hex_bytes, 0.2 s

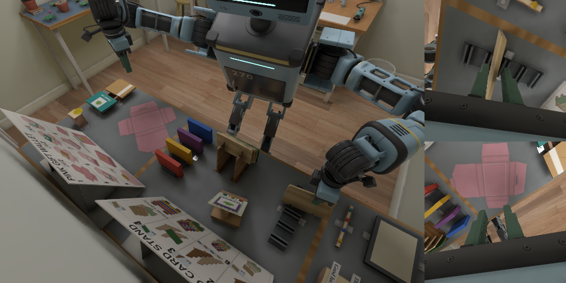R -330 486 730, 0 100 0, -53 0 85, 28. L 299 661 288, 0 100 0, -44 0 -90, 22. Base. Camera 785, -2 79 61, 100 3 0

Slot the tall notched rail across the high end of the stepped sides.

800800800800800800BEA8037F98117EC8097E5CC9800800800
